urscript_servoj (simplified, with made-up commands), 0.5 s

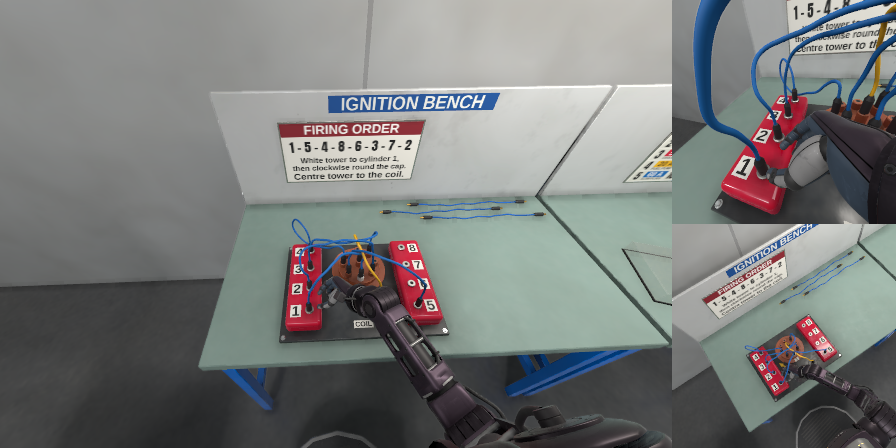R joints 2 16 -16 99 35 -48 40, 470 -53 934, 6 70 -71, 98 -18 -10, 17, tips 12 19 104, 12 60 105, 6 37 62, -8 34 55, -18 33 50. Torso joints 846. Base. Camera 129 -20 1568, 68 -15 -72, -22 -98 0
servoj([0.0422, 0.2815, -0.2796, 1.7290, 0.6067, -0.8414, 0.6937])
rq_move(200)
set_thumb([0.012, 0.019, 0.104])
set_index([0.012, 0.060, 0.105])
set_middle([0.006, 0.037, 0.062])
set_ring([-0.008, 0.034, 0.055])
set_little([-0.018, 0.033, 0.050])
set_torso([0.846])
set_base([0.000, 0.000, 0.0000])

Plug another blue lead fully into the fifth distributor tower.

servoj([-0.1027, 0.3580, -0.1810, 1.9115, 0.5623, -0.8899, 0.7663])
rq_move(201)
set_thumb([0.012, 0.018, 0.104])
set_middle([0.005, 0.037, 0.062])
